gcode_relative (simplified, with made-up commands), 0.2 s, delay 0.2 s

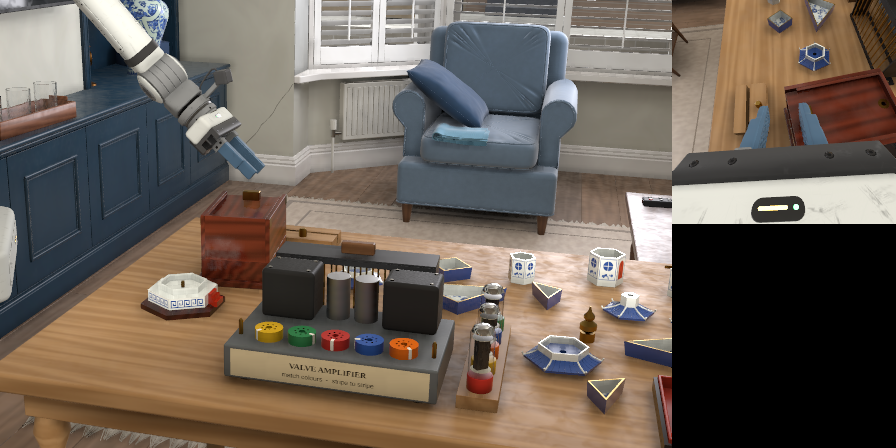R 590 -96 161, 65 -38 -66, -50 -86 0, 35. Base. Camera 286 -1696 568, 26 92 -30, 96 -27 2

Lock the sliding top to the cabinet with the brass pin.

G91 G1 X20.1 Y17.5 Z-13.3 A0.9 B1.0 C-7.7 S35.0
